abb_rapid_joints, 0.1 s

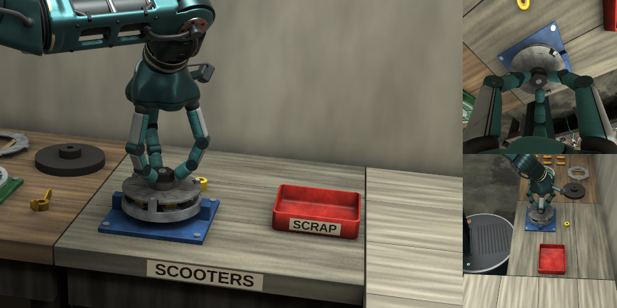R joints 64 32 60 37 -88 97, 343 -407 78, -4 -1 -100, -94 -33 4, 32, tips 0 -26 152, 21 12 151, -19 11 151. Torso joints 793. Base. Camera -639 -407 489, 93 -9 -37, -8 -100 5
MoveAbsJ [64.2,32.1,60.0,37.2,-87.6,96.5], vmax, fine, tool0;
g_MoveTo 32.3;
Set_thumb [0.0,-26.5,152.5];
Set_index [21.1,12.2,151.1];
Set_middle [-19.5,11.3,151.0];
Set_torso [793.4];
Set_base [0.0,0.0,0.0];

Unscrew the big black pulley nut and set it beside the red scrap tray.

MoveAbsJ [61.6,27.9,67.8,28.1,-75.4,124.0], vmax, fine, tool0;
g_MoveTo 31.7;
Set_thumb [0.0,-25.3,152.4];
Set_index [21.4,11.8,151.5];
Set_middle [-19.6,11.2,151.1];
Set_base [-0.1,0.0,0.0];
